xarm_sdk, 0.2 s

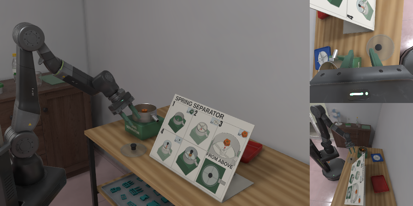R 308 -418 142, 2 -60 -80, -80 47 -37, 43. Base. Camera -1028 -827 777, 91 21 -37, 23 -97 0
arm.set_servo_cartesian([308.3, -418.3, 141.9, -155.3, -28.0, -132.4])
arm.set_gripper_position(333)
base.move(0.0, 0.0, 0.0)

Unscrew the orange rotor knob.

arm.set_servo_cartesian([332.6, -420.8, 162.3, -155.7, -17.7, -142.9])
